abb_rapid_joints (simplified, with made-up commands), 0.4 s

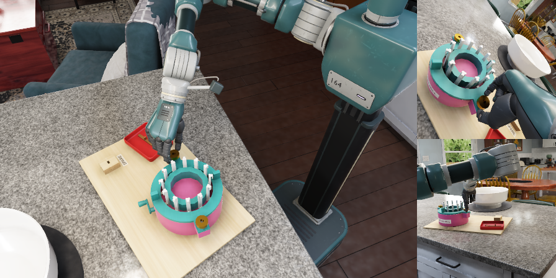R joints 114 60 -120 112 -99 40 -151, 551 -163 108, 2 6 -100, 88 47 5, 18, tips 15 23 124, 15 71 125, 6 43 74, -10 40 66, -21 39 60. Torso joints 718. Base. Camera 785 282 721, -41 -52 -75, -78 62 -1
MoveAbsJ [114.0,60.1,-119.8,111.6,-98.7,40.2,-150.6], v10, fine, tool0;
g_MoveTo 18.4;
Set_thumb [14.5,23.5,124.3];
Set_index [14.9,70.7,125.2];
Set_middle [6.5,43.0,74.1];
Set_ring [-10.0,40.1,66.0];
Set_little [-21.1,39.3,59.6];
Set_torso [718.0];
Set_base [0.0,0.0,0.0];

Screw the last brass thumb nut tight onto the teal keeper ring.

MoveAbsJ [113.8,60.2,-119.8,111.8,-99.2,40.2,-150.0], v10, fine, tool0;
g_MoveTo 11.5;
Set_thumb [14.5,28.5,124.3];
Set_index [14.9,65.7,125.2];
Set_middle [6.4,43.2,74.4];
Set_ring [-10.1,40.1,65.5];
Set_little [-21.6,39.4,59.4];
